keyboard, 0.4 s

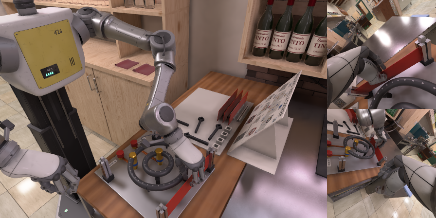R -291 456 311, 0 100 0, 100 0 3, 32, tips 15 27 134, 26 76 135, 7 75 135, -11 43 71. L 59 573 409, 7 100 -1, -76 6 64, 14, tips 16 -35 135, 25 -65 135, 7 -65 136, -11 -43 70. Base. Camera 676, -3 58 82, 100 5 0

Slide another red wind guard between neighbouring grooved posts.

L> d24 r46 w34
